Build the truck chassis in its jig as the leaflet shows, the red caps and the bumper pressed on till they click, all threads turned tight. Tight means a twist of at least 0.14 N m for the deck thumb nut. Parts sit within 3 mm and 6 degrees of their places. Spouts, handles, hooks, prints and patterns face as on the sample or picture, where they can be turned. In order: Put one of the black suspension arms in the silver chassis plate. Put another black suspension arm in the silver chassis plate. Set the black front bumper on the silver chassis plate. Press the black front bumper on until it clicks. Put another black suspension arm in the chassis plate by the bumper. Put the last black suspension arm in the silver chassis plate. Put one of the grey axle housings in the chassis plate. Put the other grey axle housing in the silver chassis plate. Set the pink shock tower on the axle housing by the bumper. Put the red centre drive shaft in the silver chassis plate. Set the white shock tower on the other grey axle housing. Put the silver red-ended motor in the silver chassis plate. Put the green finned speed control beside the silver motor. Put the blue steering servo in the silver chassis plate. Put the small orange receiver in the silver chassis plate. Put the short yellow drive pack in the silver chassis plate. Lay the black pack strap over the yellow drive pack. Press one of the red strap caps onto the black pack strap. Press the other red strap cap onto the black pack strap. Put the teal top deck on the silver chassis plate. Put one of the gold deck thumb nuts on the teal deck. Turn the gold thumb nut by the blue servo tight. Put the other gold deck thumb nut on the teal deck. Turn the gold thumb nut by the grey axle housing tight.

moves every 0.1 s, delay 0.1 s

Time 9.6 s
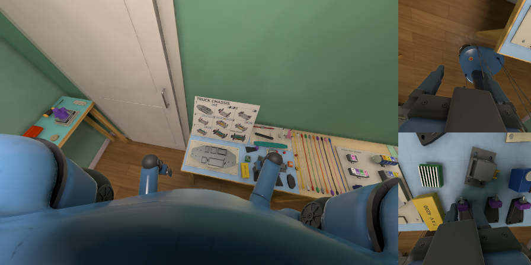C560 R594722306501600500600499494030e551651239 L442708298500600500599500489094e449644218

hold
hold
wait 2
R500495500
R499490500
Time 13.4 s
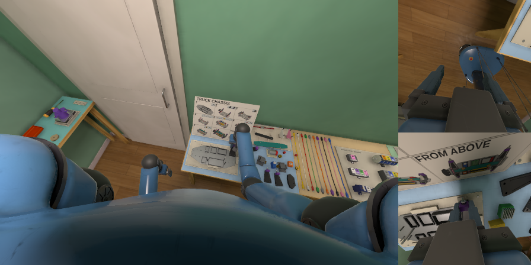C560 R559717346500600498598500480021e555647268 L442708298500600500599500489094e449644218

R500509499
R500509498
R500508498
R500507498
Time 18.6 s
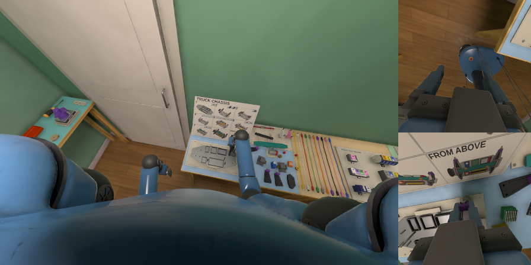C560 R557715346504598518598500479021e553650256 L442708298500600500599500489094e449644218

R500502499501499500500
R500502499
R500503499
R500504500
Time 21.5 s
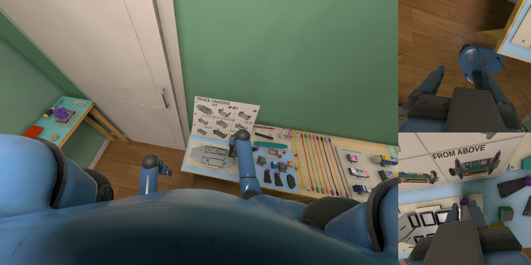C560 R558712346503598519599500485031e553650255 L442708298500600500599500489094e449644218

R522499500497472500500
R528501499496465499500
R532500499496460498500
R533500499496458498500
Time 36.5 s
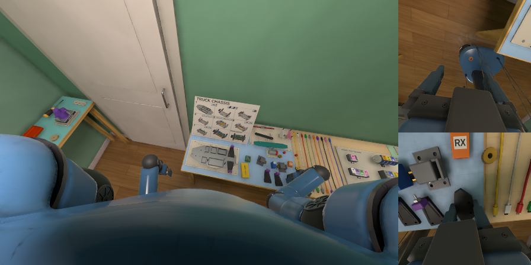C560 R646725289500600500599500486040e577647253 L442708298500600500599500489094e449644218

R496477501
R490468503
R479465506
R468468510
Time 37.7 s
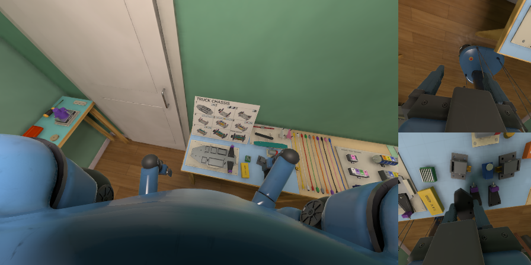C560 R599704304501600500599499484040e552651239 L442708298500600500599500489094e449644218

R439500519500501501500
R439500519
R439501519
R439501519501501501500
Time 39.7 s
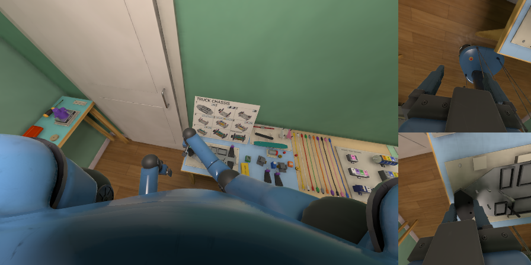C560 R485717339500600500598500481040e529642275 L442708297500600500599500489094e449644218

hold
R500501500
hold
hold
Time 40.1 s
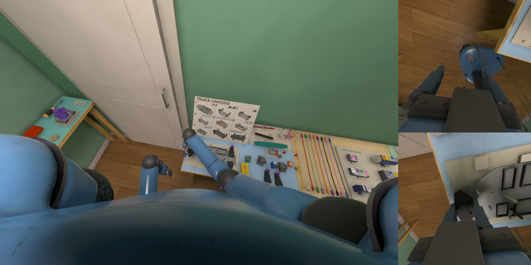C560 R484718339500600500598500481040e529641275 L442708298500600500599500489094e449644218

hold
R500500500
R499501500
R499503500500501500500
R500504500
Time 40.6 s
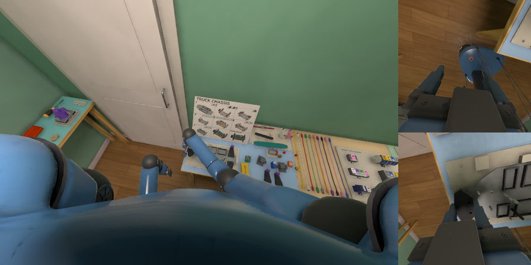C560 R484719339500600500598500480040e529641276 L442708298500600500599500489094e449644218

R500505500
R500505500
R500505500
R500506500
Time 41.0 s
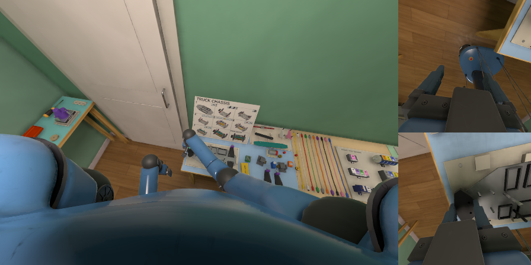C560 R484721339500600500598500480040e528641276 L442708298500600500599500489094e449644218

R500506500
hold
hold
R500504500
R500507500
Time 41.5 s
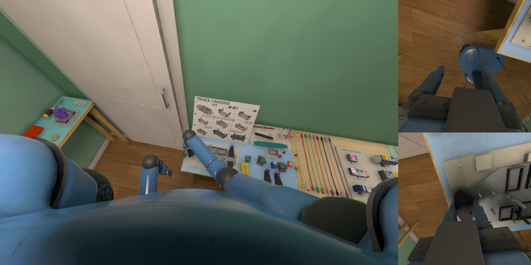C560 R484722339500600500598500480040e528640277 L442708298500600500599500489094e449644218

R500510500
R500512500
R500513500
R500514500
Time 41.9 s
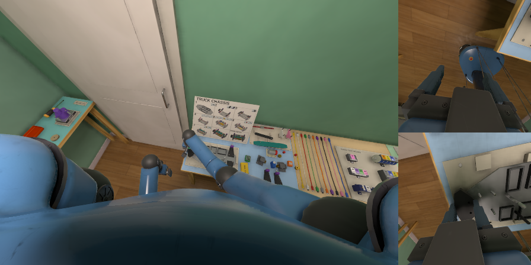C560 R484722341501600500598499480040e527640279 L442708298500600501599500489094e448644219

hold
hold
R500511500
R500508500
R500505500
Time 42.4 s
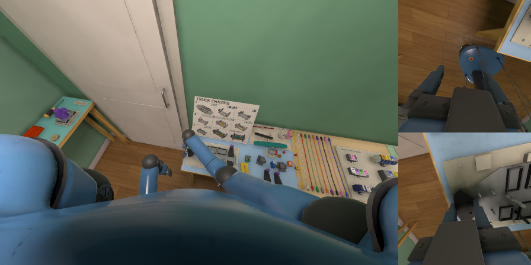C560 R484722341501600500598499480040e527640279 L442708298500600500599500489094e448644219

R500502500
hold
hold
hold
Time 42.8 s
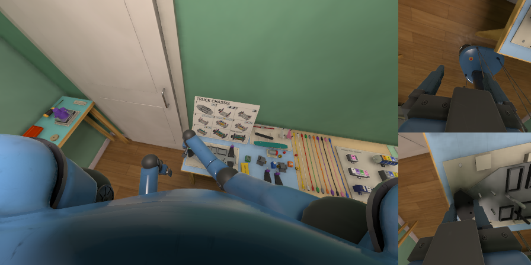C560 R484722339500600500598500480040e528640277 L442708298500600500599500489094e449644218

R500500500500500500500
hold
hold
hold
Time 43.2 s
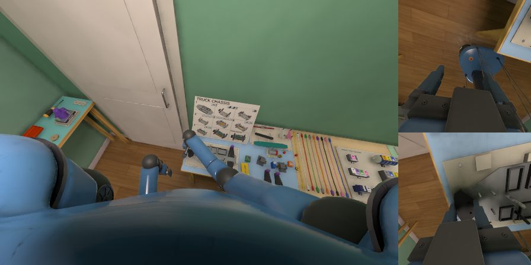C560 R484722339500600500598500480040e528640276 L442708298500600500599500489094e449644218

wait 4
R500500500500500500510
R500500500500500500507
hold
hold
hold
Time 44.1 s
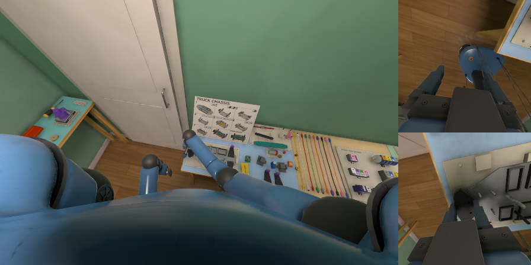C560 R484722339500600500598500480041e528640277 L442708298500600500599500489094e449644218

hold
hold
hold
R500496500
R500493500
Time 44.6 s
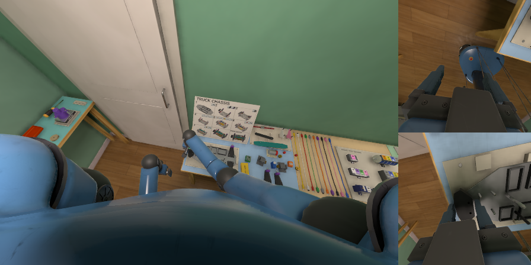C560 R484722339500600500598500480047e528640277 L442708298500600500599500489094e449644218

R500492500
R500492500
R500495500
hold
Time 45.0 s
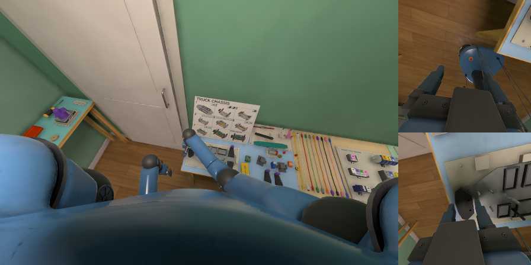C560 R484719339500600500598500480047e529641276 L442708298500600500599500489094e449644218

hold
R500499500500500500460
R500499500500500500460
R500500499500500500460
hold
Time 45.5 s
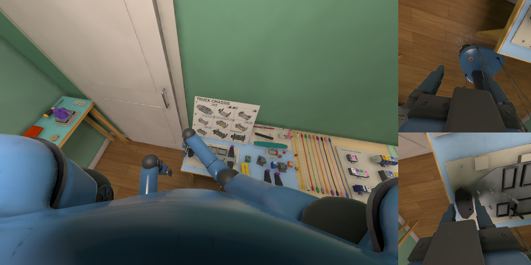C560 R484718339500600500598500480047e529641276 L442708298500600500599500489094e449644218

R500500500500500500463
hold
hold
hold
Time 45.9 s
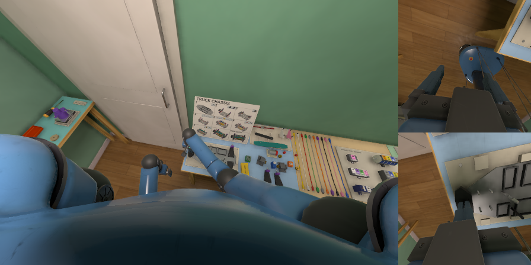C560 R484718339500600500598500480000e529641276 L442708298500600500599500489094e449644218

R503500499
R507500498
R507501498
hold
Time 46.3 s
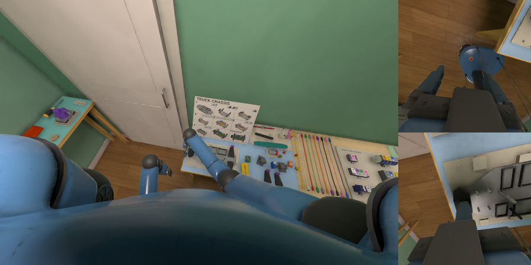C560 R486719339500600500598500480000e530642275 L442708298500600500599500489094e449644218

hold
hold
R500501500
R500503500
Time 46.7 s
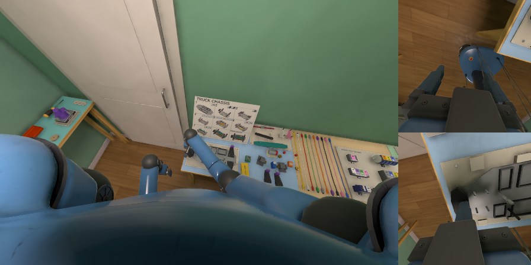C560 R487719339500600500598500480000e530642274 L442708298500600500599500489094e449644218

R500505500
R500506500
R500508500
R500511500
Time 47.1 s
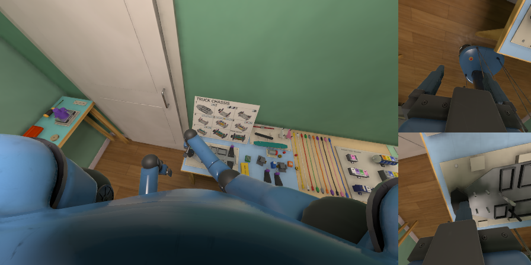C560 R486720339500600500598500480000e530642276 L442708298500600500599500489094e448644219

R500513500500500501500
R500515499
R501516499
R501517499
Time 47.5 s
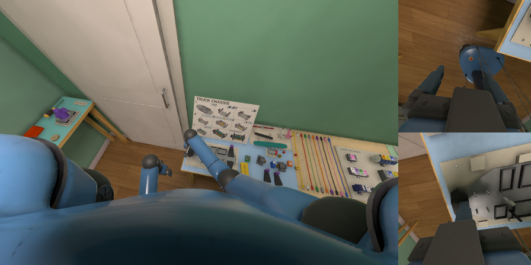C560 R486720340500600501598500480000e529641277 L442708298500600501599500489094e448644219

R500517500
R500517500500500500500
hold
hold
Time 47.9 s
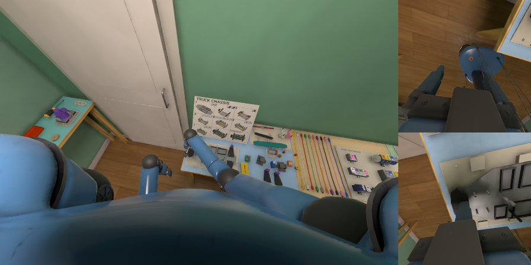C560 R486720341500600500598500480000e529641278 L442708299500600501599500489094e448644220

R500511500
R500506500
R500500500
R500495500
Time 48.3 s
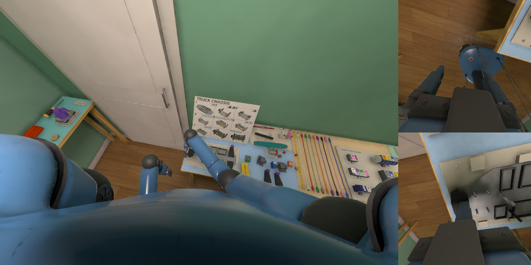C560 R487720339500600500598500480000e530642275 L442708298500600500599500489094e449644218

R500494499
hold
hold
hold
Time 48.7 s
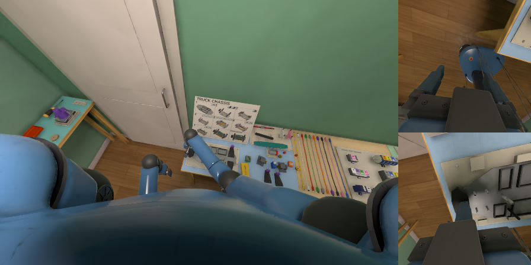C560 R487718339500600500598500480000e530642274 L442708298500600500599500489094e449644218

R504496497
R509490493500500500536
R517483487
R526479480500499500500
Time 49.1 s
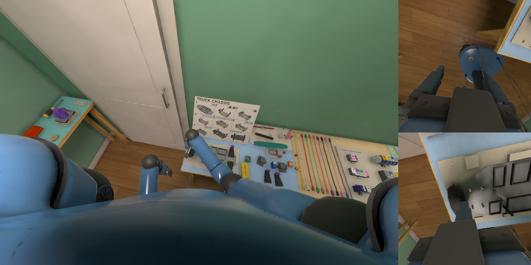C560 R490715336500600500598500480000e533644271 L442708297500600500599500489094e449644218

R536483473
R544490469
R548496469
R550499470500499500500
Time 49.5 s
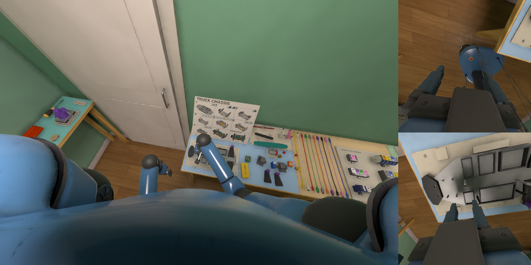C560 R506709324499600501598501481036e544650257 L442708298500600500599500489094e449644218

R552501472
R553501474
R555501477499499499500
R556500479
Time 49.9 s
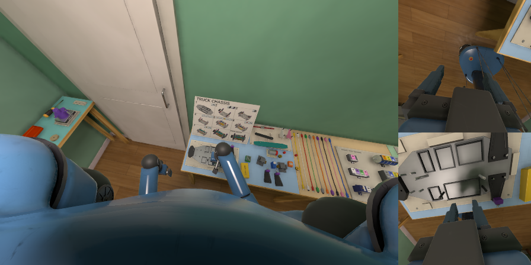C560 R529709312499600500598501482036e554651238 L442708298500600500599500489094e449644218

R556500482
R557501485500499499500
R558501488
R559500491
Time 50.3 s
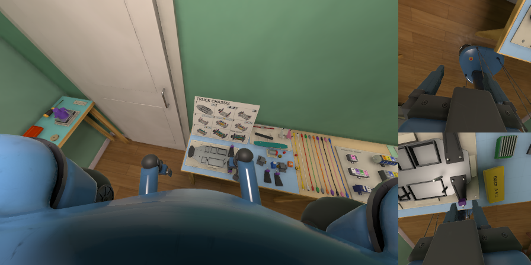C560 R554709305499600500599501483036e553650225 L442708298500600500599500489094e449644218

R559501493
R559501495500499499500
R560501498
R560500501
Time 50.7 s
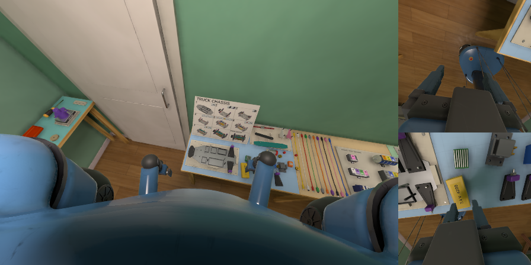C560 R580709302498600500599502484036e547650228 L442708298500600500599500489094e449644218

R557500503
R553502505500499498500
R542508505
R531513504
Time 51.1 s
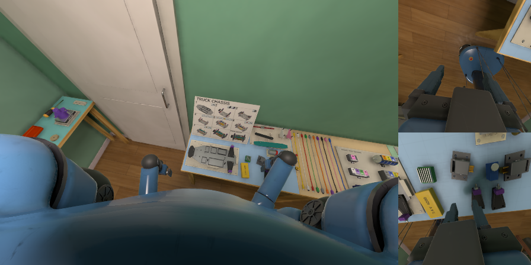C560 R604710303499600501599501485036e552651240 L442708298500600500599500489094e448644218

R519512503
R509509501
R503505501
R501502501500500500500
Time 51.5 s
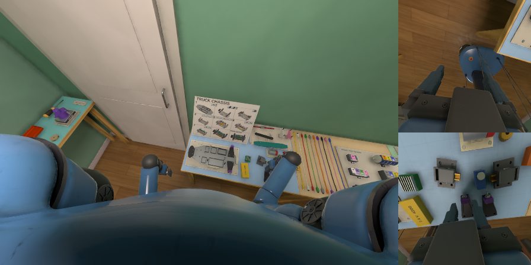C560 R611715304500600500599500485036e556651245 L442708298500600500599500489094e448644218

hold
hold
hold
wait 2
R500504500
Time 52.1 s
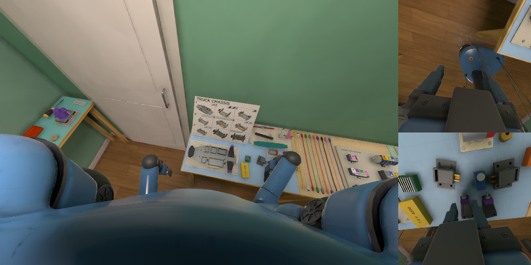C560 R611715304500600500599500485036e557651245 L442708298500600500599500489094e449644218

R501508500
R501513500
R501516500
R500513500
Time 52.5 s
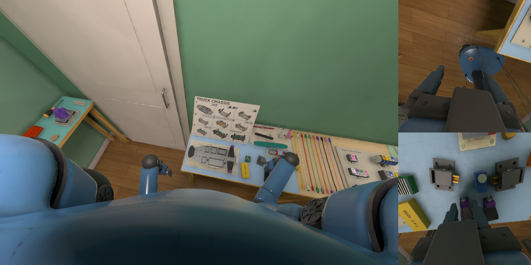C560 R611720304500600500599500485036e557651246 L442708298500600500599500489094e449644218

R500509500
hold
hold
R500499500500500500464
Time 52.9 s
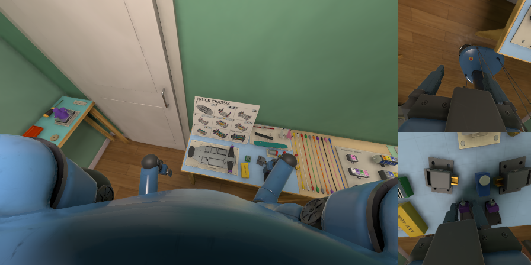C560 R611723304500600500599500485036e558651246 L442708298500600500599500489094e449644218

hold
R500500500
hold
hold
hold
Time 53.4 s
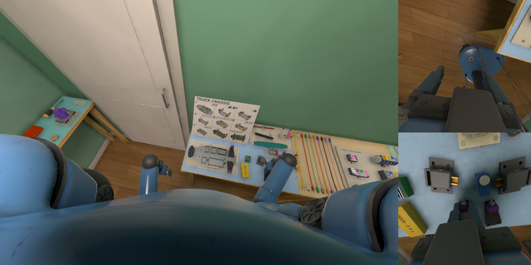C560 R611723304500600500599500485021e558651246 L442708298500600500599500489094e449644218

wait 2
R500494500
R499487500
R494478503
R487472507
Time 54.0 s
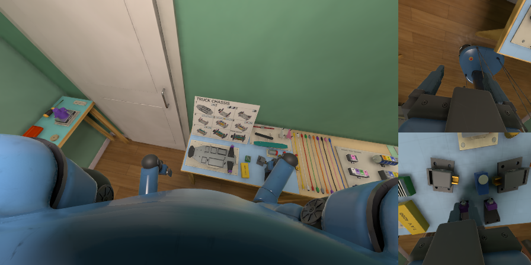C560 R611720304500600500599500485021e557651246 L442708298500600500599500489094e448644218

R477475514
R468481522500501500500
R460490532
R456497539
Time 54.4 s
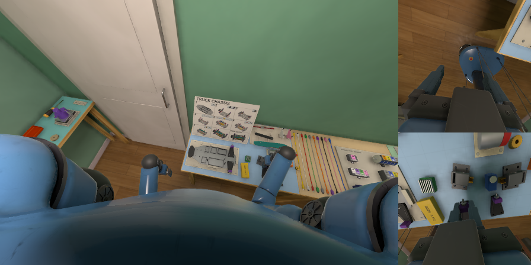C560 R602709310501600500599500484021e555651245 L442708298500600500599500489094e449644218

R456500544
R457500547500501501500
R457500547
R457500547
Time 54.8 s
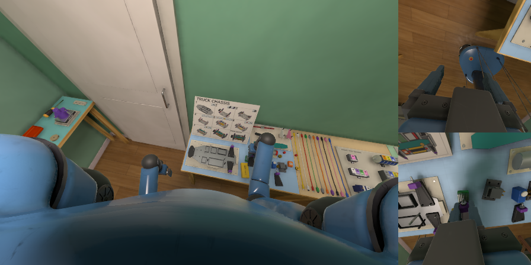C560 R582709329501600500599499484021e557650253 L442708298500600500599500489094e449644218

R456500546
R454500544
R451500541501501501500
R449499537
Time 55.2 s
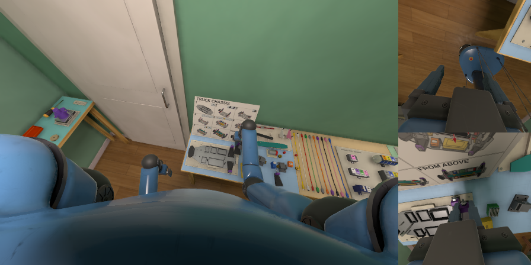C560 R562709349500600499599500483021e555647270 L442708298500600500599500489094e449644218

R445499531
R441499523500501500500
R439500512
R438500504
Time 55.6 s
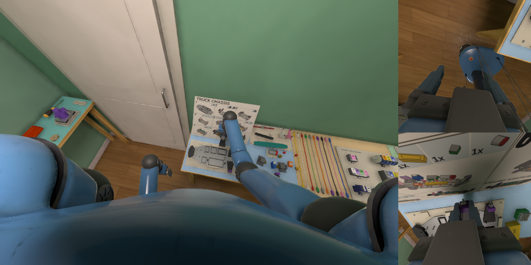C560 R538709363500600500598500482021e547640284 L442708297500600500599500489094e448644218

R440499495
R445500489
R456506487
R467512488500501501500
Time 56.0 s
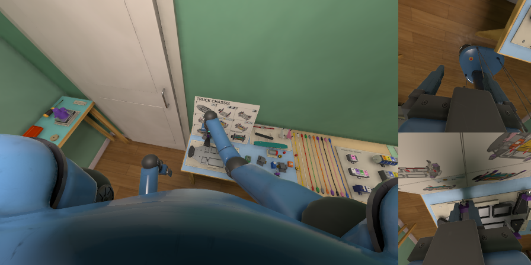C560 R511709362501600500598499482021e537637287 L442708298500600500599500489094e449644218

R481513492
R492510496
R497506499
R499503500
